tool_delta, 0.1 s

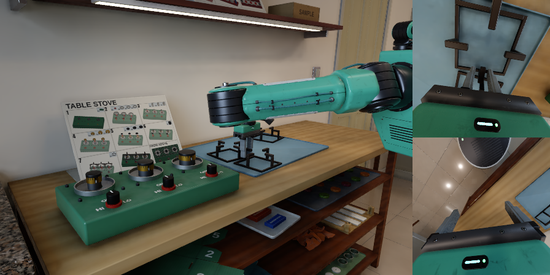R 776 86 1220, 0 100 0, -100 0 -8, 110. L 159 346 1119, 0 100 0, -71 0 -70, 28. Base. Camera 381, 0 24 97, 100 0 0

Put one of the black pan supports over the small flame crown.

R500500500 L500500500500500500475 B500500500
